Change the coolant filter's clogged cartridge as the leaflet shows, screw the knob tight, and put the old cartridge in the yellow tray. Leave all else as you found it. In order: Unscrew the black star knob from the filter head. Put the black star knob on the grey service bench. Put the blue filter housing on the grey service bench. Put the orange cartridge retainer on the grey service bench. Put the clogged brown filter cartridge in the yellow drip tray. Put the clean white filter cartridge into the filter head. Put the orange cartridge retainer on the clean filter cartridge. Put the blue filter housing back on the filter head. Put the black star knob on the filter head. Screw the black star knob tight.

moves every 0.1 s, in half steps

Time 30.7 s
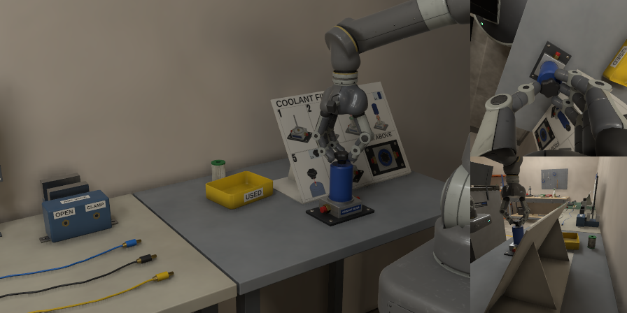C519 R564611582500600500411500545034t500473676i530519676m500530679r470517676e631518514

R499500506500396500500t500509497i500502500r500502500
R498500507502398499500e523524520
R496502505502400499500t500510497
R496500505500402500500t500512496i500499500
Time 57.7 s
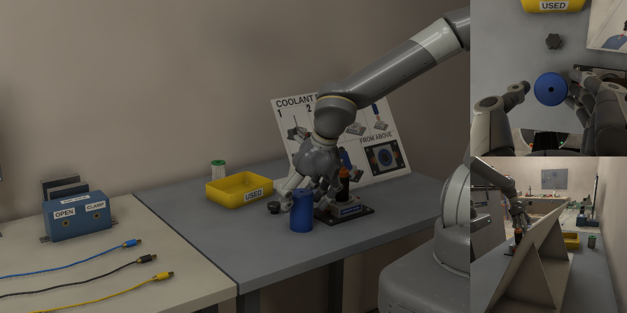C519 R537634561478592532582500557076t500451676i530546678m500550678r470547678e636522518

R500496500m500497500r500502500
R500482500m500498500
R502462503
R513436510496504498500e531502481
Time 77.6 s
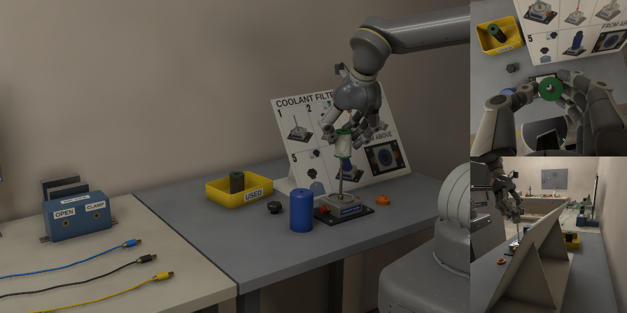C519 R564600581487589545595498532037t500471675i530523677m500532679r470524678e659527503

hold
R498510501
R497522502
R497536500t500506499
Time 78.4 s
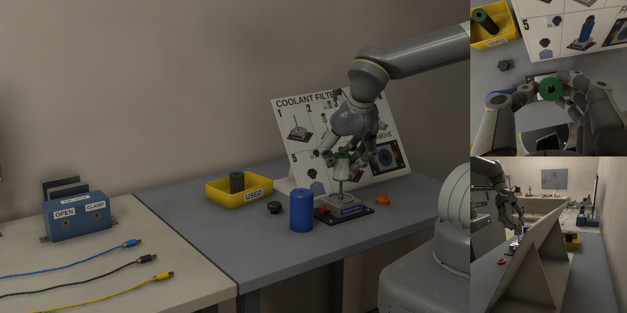C519 R564618582487589545595498532038t500471676i530523677m500532679r470524678e657528507

R502566499m500493498r500501500e498516527
R500548500t500503499
R499530498i500501500
R499520498m500492498
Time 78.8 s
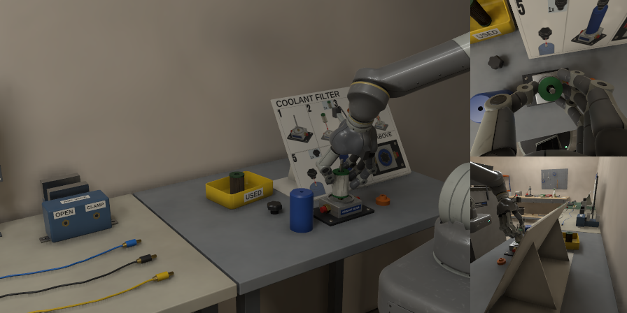C519 R564627582487589545595498532038t500471676i530524677m500532679r470525678e656531512

R502518499t500506498i500500501m500491498
R500512500t500507498i500499500r500499499
Rt500508498i500498500r500498499
Rm500490498
hold
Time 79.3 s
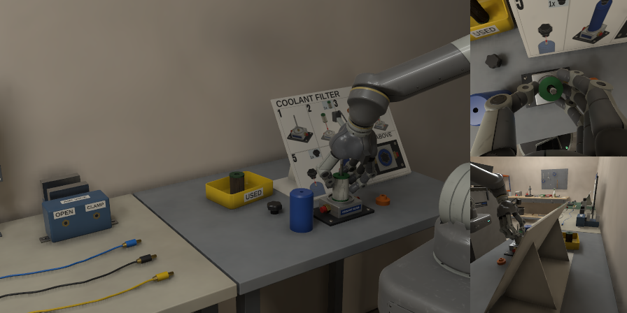C519 R564629582487589545595498532038t500472676i530523677m500533679r470524678e656531513

Rt500506498m500491498
Rt500505499r500500501
Rt500504499i500501500m500494499
Rt500501500i500501500m500498500r500501500
Rt500499500m500501500
Rt500498500i500502500m500502500r500502499
Rt500497500i500503500m500503500r500504500
Rt500496500i500505500m500504500r500505500
Rt500488500i500515500m500510499r500513501
Rm500507499r500513501
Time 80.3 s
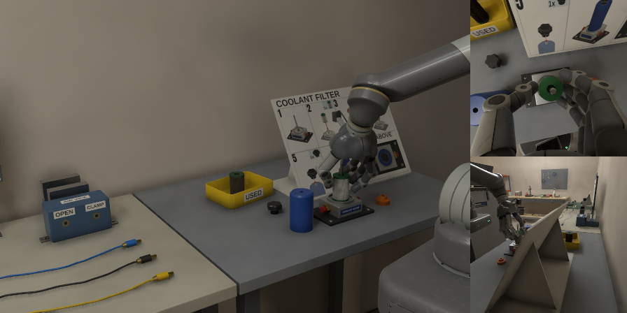C519 R564630582487589545595498532048t500467676i530529677m500538679r470530677e656531513

Rt500491500m500502499
Ri500505501
R500496500
R500482500
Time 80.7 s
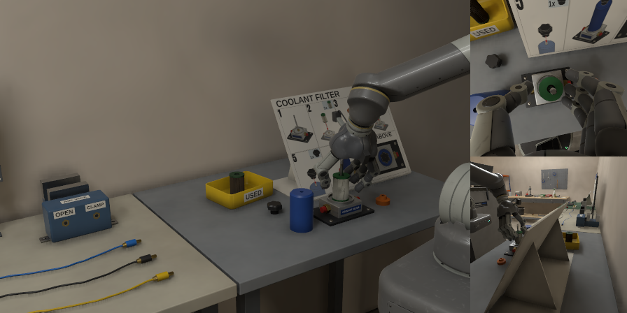C519 R564629582487589545595498532059t500458676i530540678m500541678r470539678e656531513

R504466502498504501500t500502500i500497500m500497500r500498500
R510456510488522507500t500504500i500498500m500498500r500499500
R519454521474542512500t500502500i500497499m500497500r500498500
R532470531465558514500t500505499i500497499r500498500e493508520
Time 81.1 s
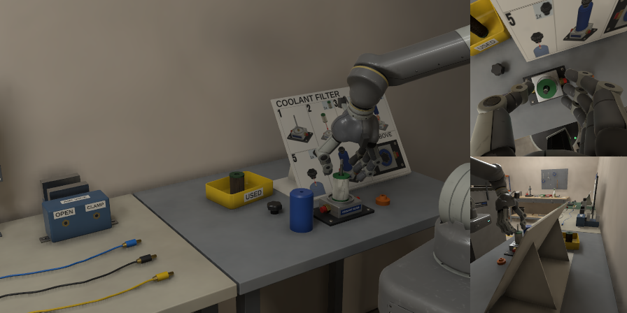C519 R566620584489592538599505515055t500460676i530538678m500539678r470539678e656530511

R546490537460570513500t500499500i500499500r500499500e488512530
R567498542462574509500t500499500e487510525
R587502544465570504500e492508519
R594514541470564500500t500499500e494510522
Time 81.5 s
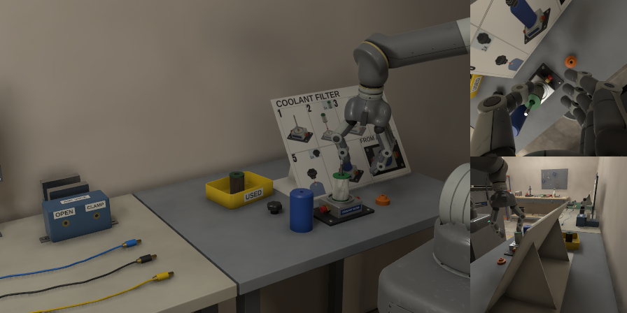C519 R581619592496599514591509459054t500460676i530537678m500538678r470537678e655532516

R589532537475556497500e495518526
R561560526484538495500e500528530
R530578512492518496500e506532531
R511568504e505526524
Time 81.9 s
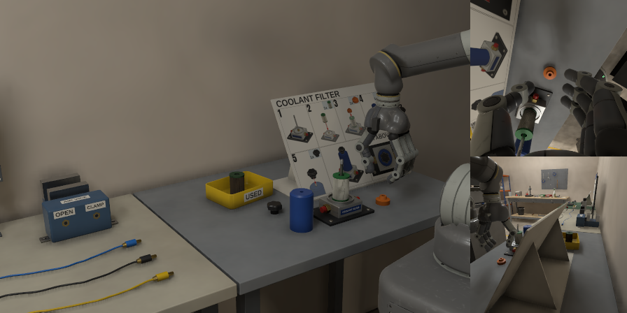C519 R595631598500600500574500433054t500460676i530538678m500538678r470537678e655538523

R501544502e505516514
R500520500502500499500
R499506498
R499502498
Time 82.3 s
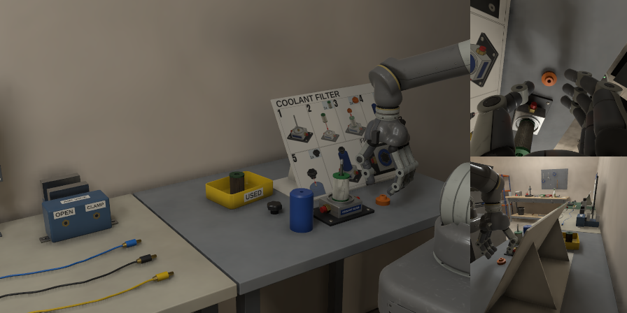C519 R595637598500600500574500432054t500460676i530538678m500538678r470537678e656541525

hold
hold
R500520500
R499540498t500503500i500497500m500497500r500497500
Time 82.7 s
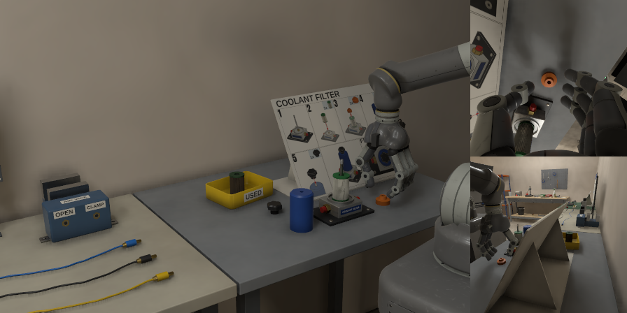C519 R595641598500600500574500433054t500460676i530538678m500538678r470537678e656541526

R497546500t500502500i500498500m500499500r500499500
R500542500t500503500i500497500m500497500r500497500e507524512
R500526500t500505500i500495500m500495500r500495500
Rt500509500i500491500m500491500r500491500
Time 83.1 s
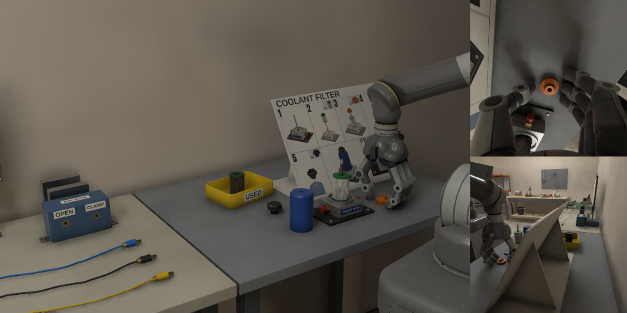C519 R595648598500600500574500433047t500464676i530533678m500534678r470534678e657546528

Rt500501500i500499500m500499500r500500501
Rt500504500i500498500m500498500r500499500
Rt500507498i500496499m500496499r500497499
Rt500508498r500496499
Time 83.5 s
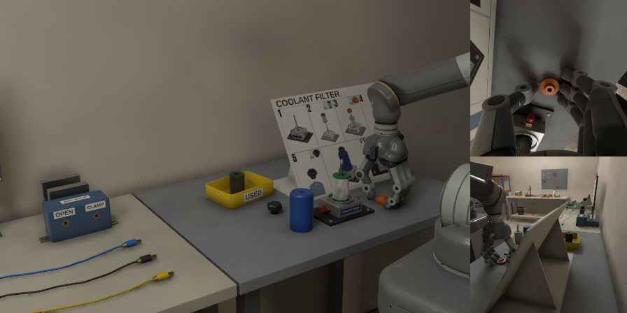C519 R595648598500600500574500433037t500470675i530529678m500530678r470530677e657546528

hold
Rt500505499i500497500m500497500r500497500
R500498500m500496500r500498500
R500484500i500498500r500498500
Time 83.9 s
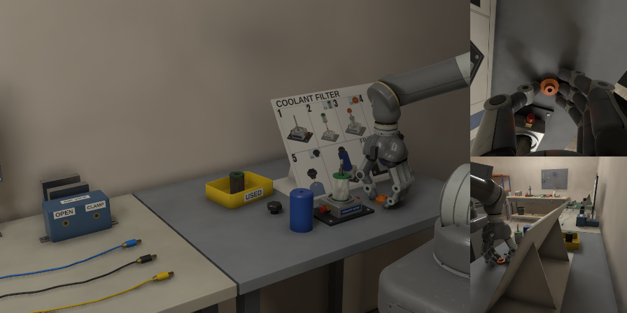C519 R595647598500600500574500433033t500473674i530525677m500529678r470526677e657546528

R502464499t500504500i500498500m500494499r500498500
R502436499
R497414500i500498500e492464473
R492400496500494500500t500505499m500493499r500498500e489462473
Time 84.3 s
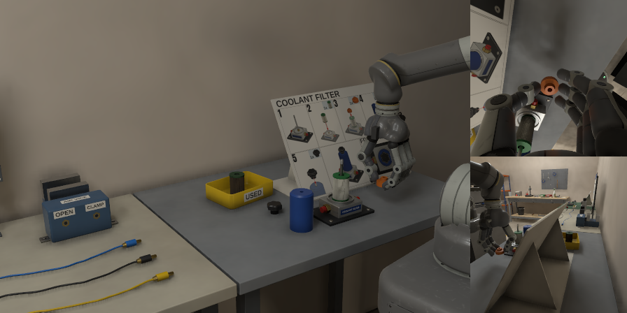C519 R595632597500600501574500433033t500473675i530523677m500529678r470525677e655539524

R484398492500482500500i500498500e482460473
R461406482499462498500m500492499e473462481
R440422471499442498500t500505499m500492498r500499500e468468492
R422442464499426498500t500506499i500499500r500499500e468478502
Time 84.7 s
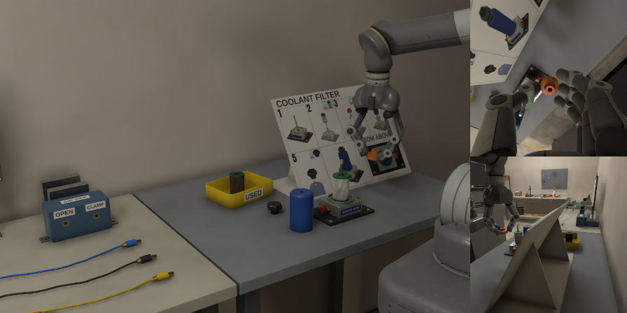C519 R585612593501600501593500463032t500473675i530522677m500529679r470523677e650531519

R411460457498416497500e466488511
R411470457498414497500m500491498r500499500e465492517
R420476461499422498500e468494517
R445494471499446498500e479502516
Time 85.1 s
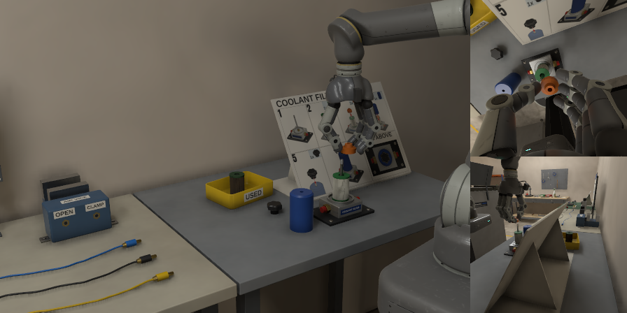C519 R566606584502600501597497523032t500474676i530521677m500529679r470522677e643528522

R472512486499472498500t500505499m500492498
R488512497498488501500t500504499m500493498
R496504498r500501500
Rt500503499i500501500
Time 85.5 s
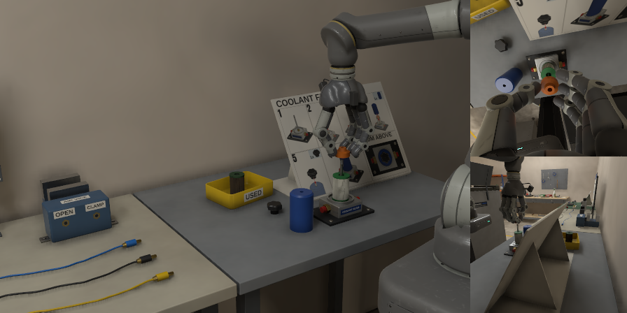C519 R564608582502600501595498532032t500473676i530521677m500529679r470522677e641529524

R500500500
hold
Rt500504499m500493498
R500502500t500506498i500499500m500492498r500499500
R500508500
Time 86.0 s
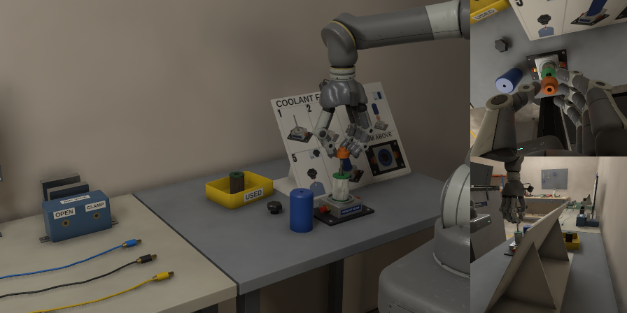C519 R564609583502600501595498531032t500473676i530522677m500529678r470522677e641530524

R498518501
R498524501
R500528500
R499534498
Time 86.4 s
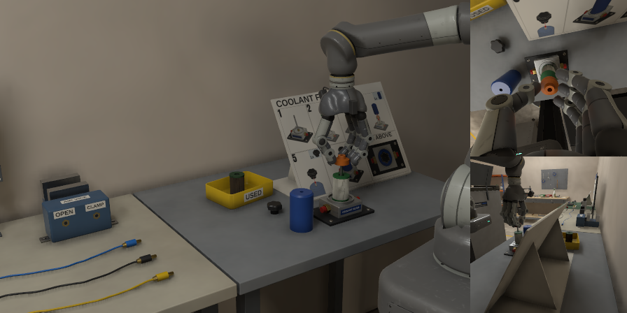C519 R563614583502600501595498531032t500473675i530521677m500529678r470522677e642531526

R499540498
R500534500e508516514
R500524500
R500512500
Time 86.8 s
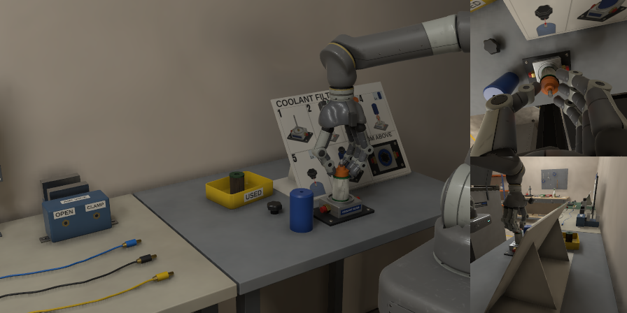C519 R563621583502600500595498531032t500473675i530521677m500529678r470522677e643534528

R500504500
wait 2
Rt500502499m500496499
Rt500501500m500500501
Rt500498500i500502500m500501500r500502500
R500500500t500497500i500503500m500503500r500503500
Rt500496500i500505500m500504499r500505500
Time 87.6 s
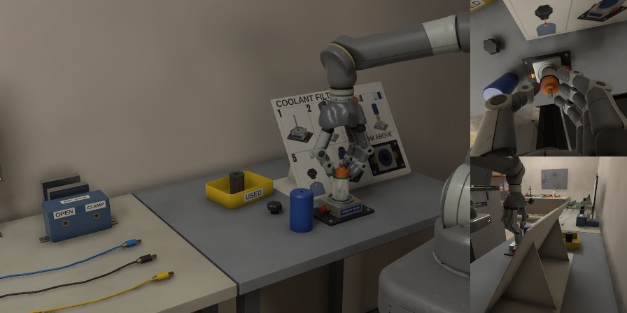C519 R563621583502600501595498531036t500471675i530523677m500531679r470524677e643534528

Rt500492500i500511500m500508499r500510500
Rt500490501i500513501r500512501
Rt500491500m500504500r500510501
Ri500506500r500506501
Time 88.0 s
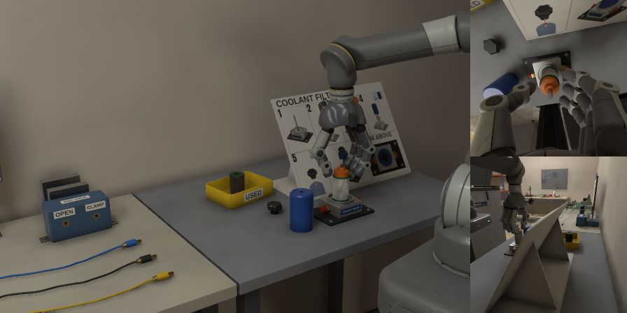C519 R563621583502600501595498531051t500463676i530534678m500538678r470534678e643534528

Rt500497500i500503500
R500496500t500496500i500504500m500502500r500504500
R500482500t500489500i500512500m500510500r500512500
R498466497501498502500i500511500r500511500
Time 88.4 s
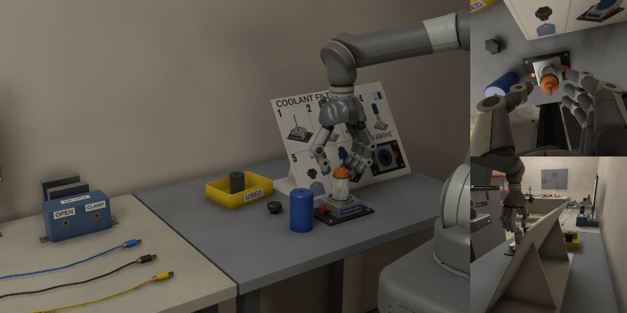C519 R563618583502600501595498531063t500456676i530543678m500543678r470542678e643534528

R486444488505494504500e503480478
R472434476510490507500e505478471
R450452455519484511500e516484468
R431476437525478516500e523496475
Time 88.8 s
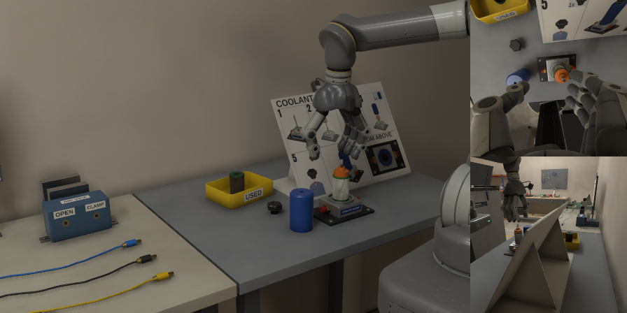C519 R555607576495599512591500541074t500450676i530548678m500548678r470548678e645529521

R422490431529476518500e524500482
R424500434529478518500e517502489
R436526446524480515500
R451548459519484511500
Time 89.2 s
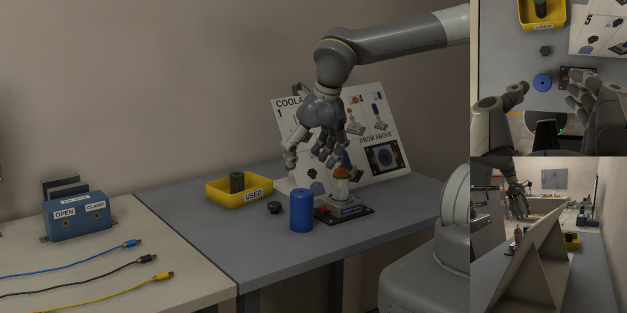C519 R539610563481593530584500555074t500450676i530548678m500548678r470548678e647529519

R473550478510492507500
R494538492
R500522500
hold
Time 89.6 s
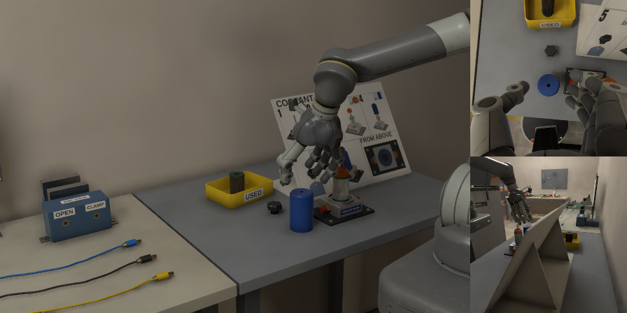C519 R537617561478592532583500556074t500450676i530548678m500548678r470548678e646530521

hold
R500500500
hold
hold
R500518500
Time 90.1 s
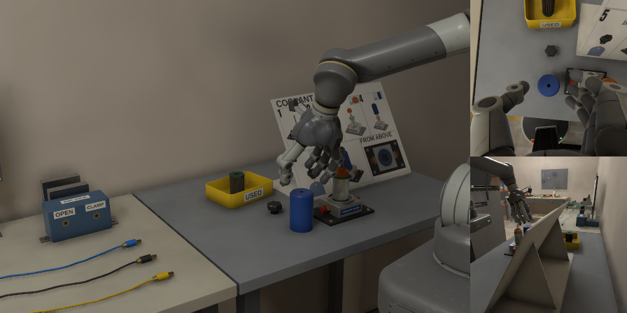C519 R537617561478592532582500557074t500450676i530548678m500548678r470548678e646530521

R502538499
R500556500e493514520
R499566498t500503500i500497500m500497500r500497500e488516527
R499558498t500506500
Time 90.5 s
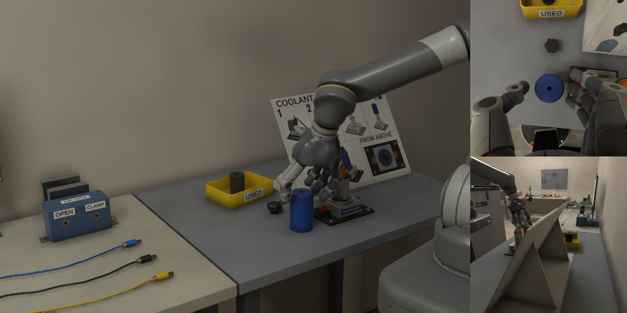C519 R537630561478592532582500557072t500451676i530547678m500547678r470547678e644532525

R502542499t500503500i500497500m500497500r500497500
R502522499t500505500i500495500m500495500r500495500
Rt500508500i500491500m500491500r500491500
R500500500500498500500t500503500i500499500m500499500r500499500
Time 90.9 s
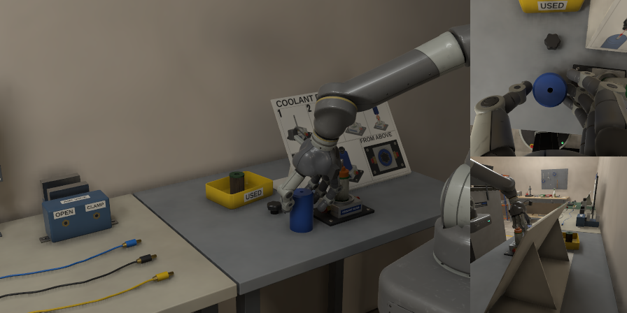C519 R537635561478592532582500557060t500457676i530540678m500540678r470540678e643533527

Rt500511498i500495499m500495499r500495499
R500500500500500500500t500505500i500495500m500499500r500495500
Ri500495500m500499500r500495500
Rt500498501i500496501r500496501
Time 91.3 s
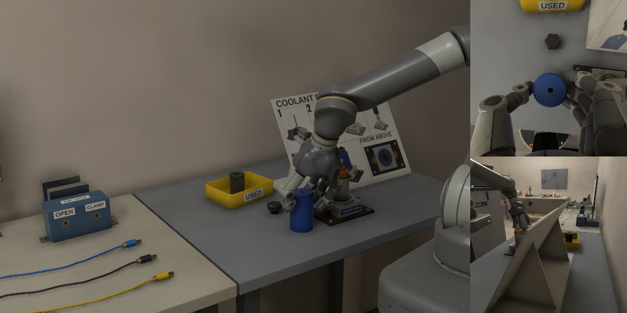C519 R537635561478592532582500557055t500462676i530536678m500540678r470536678e643533527

Rt500505500i500499500m500496500r500499500
R500496500t500515497i500494499m500491499r500494499
R500482500t500524493i500490497m500487497r500490497
R500464500m500486497
R503438500t500518495i500492499m500483497r500492499
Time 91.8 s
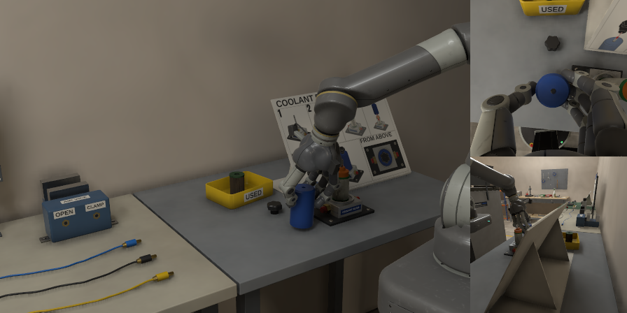C519 R537632561478592532582500557051t500468675i530531677m500542679r470530677e644532526

R505414504500502500500t500512497i500495500m500485498r500496500e520486470
R516402511500506500500t500509498i500497500m500487498r500498500e524488466
R527402522499508498500t500507499i500499500m500488498r500499500e526488462
R542410536499512498500t500505499i500501500m500490498r500501500e525488461
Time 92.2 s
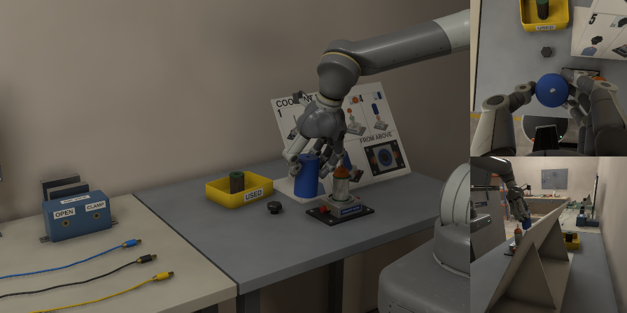C519 R540610564479592533584500554052t500467675i530530677m500542679r470530677e649529518

R555422546500518500500t500503499i500502500m500491498r500502500e525488461
R566434553500522500500t500502500m500492499r500503501e524490462
R571442556500522497500i500502500e520492464
R570456555500520497500i500501500m500491499r500501500
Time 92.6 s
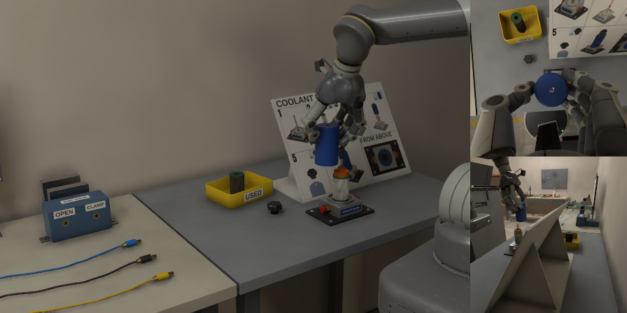C519 R555595575485592535591500541053t500465676i530532677m500541678r470532678e655528509

R561470549502520499500t500504499r500499500
R539498531502514499500i500499500
R514522512t500505499
R502520503
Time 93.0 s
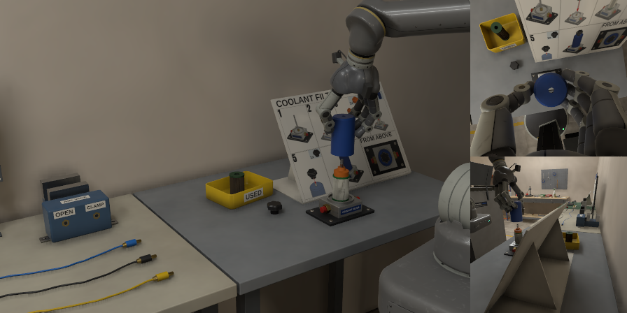C519 R564594582488592537595499532053t500464676i530532677m500540679r470531678e657527506

R500506500
Rt500504499m500493499r500501500
Ri500501500
Rm500494499
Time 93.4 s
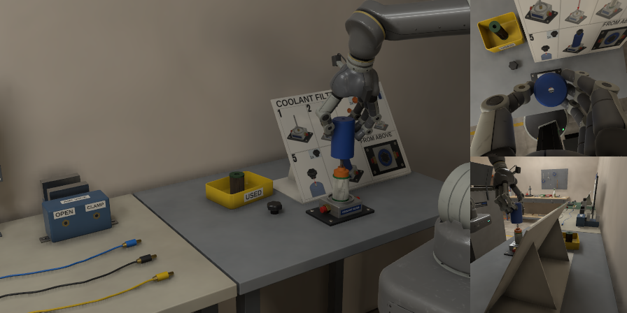C519 R564595582489592537595499532053t500464676i530532677m500540679r470532678e657527506

Rt500503499
R500502500t500504499m500492499
R500514500t500505499i500499500r500499500
R499530498t500507499
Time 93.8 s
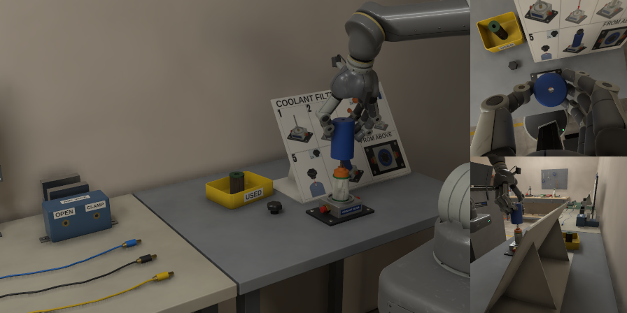C519 R564596582489592537595499532053t500464676i530533677m500540679r470532678e657528507

R499550498m500492499
R500564500e507518520
R502572499t500505499m500493499
R502570499t500503499i500501500r500501500
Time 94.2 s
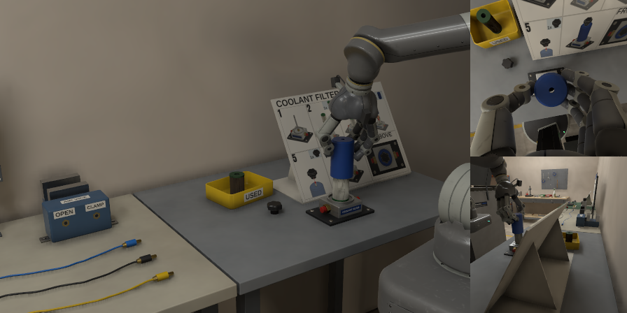C519 R564610582489592537595499532052t500465676i530532677m500541679r470531678e658531511

R500554500t500502499m500494499
R500536500r500502500
R502518499r500501500
Rt500505499m500492499r500499500
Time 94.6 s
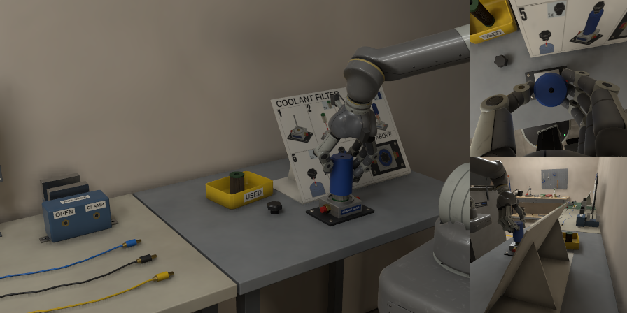C519 R564619582489592537595499532053t500464676i530532677m500540679r470533678e658532513

Rt500508498i500498500m500491498r500498499
Rt500509498m500490498r500497499
Rt500508498
R499504498t500507499m500492499r500499500
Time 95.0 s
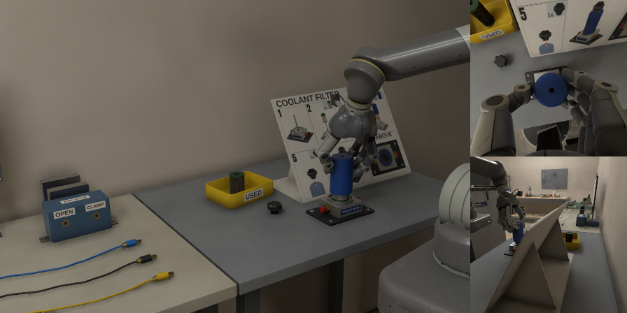C519 R564619582489592537595499532052t500465676i530531677m500540679r470530677e658532513

R499512498t500506499r500500501
R500516500t500505499i500501500r500501500
R500514500t500504499m500493498r500501500
R499514498t500503499i500502500r500502500
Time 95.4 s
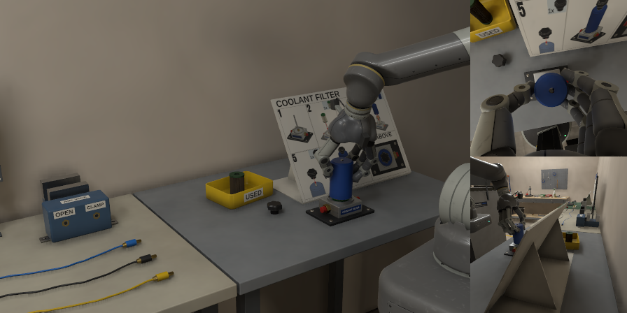C519 R564622582489592537595499532052t500465676i530531677m500541679r470531677e657533514

R499512498t500502500m500493499
R500506500t500503499m500492499
R500502500t500506499i500499500m500491499r500499500
Rt500509498i500498500r500498500
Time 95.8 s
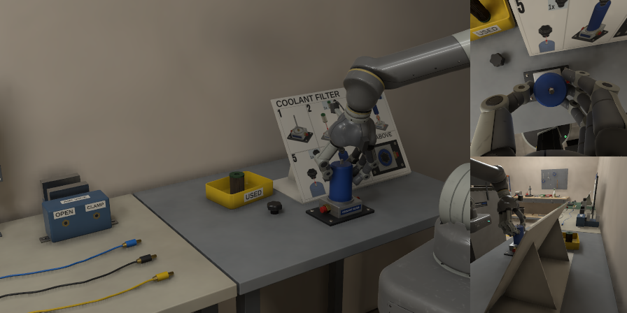C519 R564624582489592537595499532053t500464676i530533677m500540678r470532677e657533515

Rm500491499
Rt500508498
Rt500506499m500492499
Rt500504499m500494499r500501500
Rt500501500m500498500r500501500
Rt500499500i500501500m500501500
Rt500498500i500503500m500502500r500502500
Rt500497500i500504500m500503500r500504500
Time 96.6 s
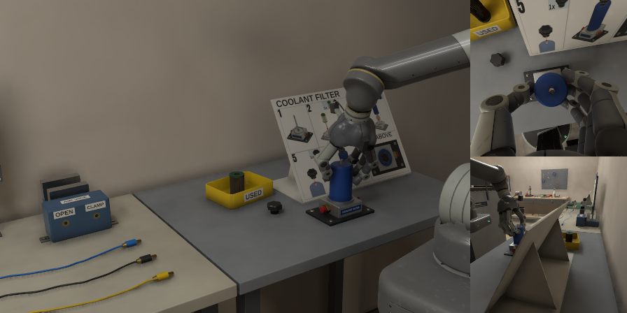C519 R563624582489592537595499532056t500463676i530533678m500542679r470532678e657533515

Rt500496500i500505500m500504500r500505500
Rt500487499i500513500m500511499r500514500
Rt500488499i500513500m500508499r500513500
Rt500490500m500504500
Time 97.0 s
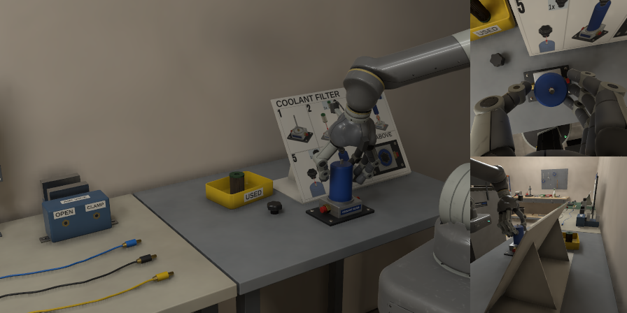C519 R564624582489592537595499532075t500453676i530545678m500551678r470544678e657533515

Rm500498499r500505500
R500496500m500497500
R500482500e508502497
R500464500
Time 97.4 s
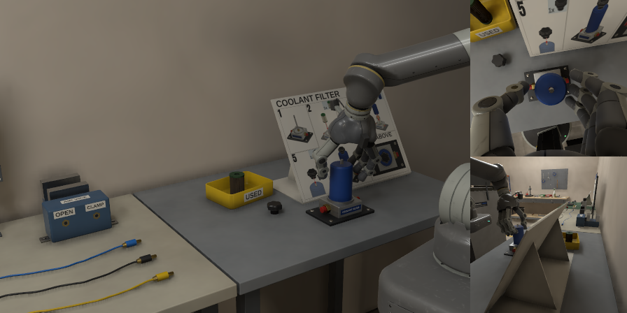C519 R563621582489592537595499532075t500450676i530547678m500549678r470547678e658533515

R502438503500492497500
R505422506501480492500t500504500i500496501m500496500r500496501
R504448512498458481500t500510500i500495501m500489500r500495501
R500486520496436472500t500506500r500495500e487504520
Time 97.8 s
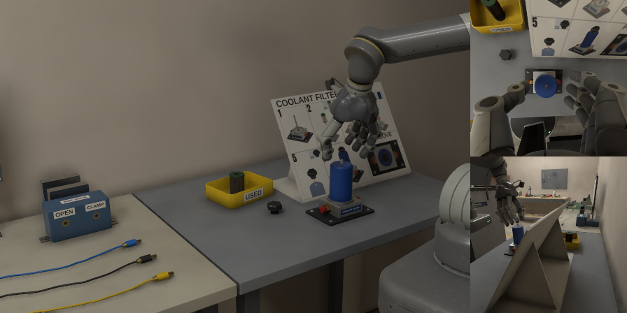C519 R564609583489593534584490554065t500455676i530544678m500543678r470544678e657530511

R487508520497424470500t500505500i500495500m500495500r500495500e480510536
R470516510497416470500t500504500i500495500m500497500r500495500e467506543
R455518504497412470500i500498500r500499500e457504549
R447520503497410470500t500511498i500495499m500493499r500495499e450508553
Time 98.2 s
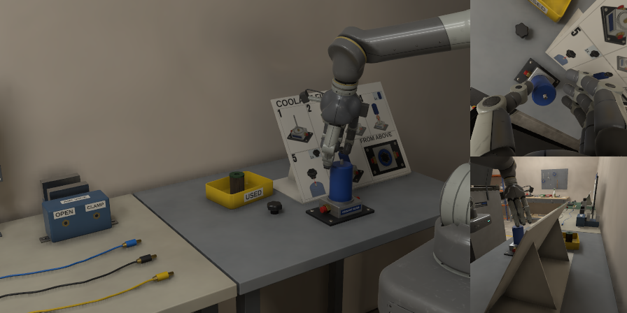C519 R557613586492596525529478593056t500459676i530540678m500538678r470540678e650532521

R444520503496408472500t500504499i500497499m500498499r500497499e447510553
R443520501495410476500t500501500i500498500m500501500r500498500e447512549
R443520501494412479500t500497501e445516547
R443520501494410482500m500502501e446518544
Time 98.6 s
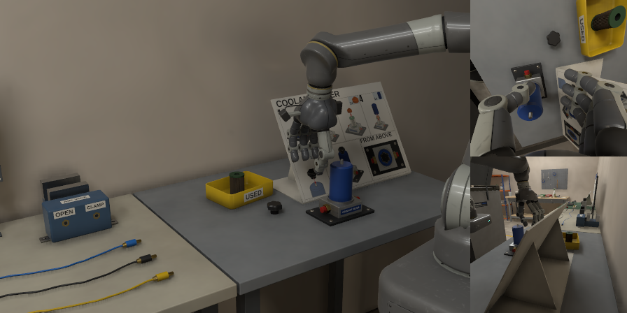C519 R544618586495599516458484589052t500462676i530538678m500537678r470538678e638535532

R443518501494410482500e444520543
R443518498493410485500e443522541
R442520499491410489500e442522537
R446520501491412489500e441524535
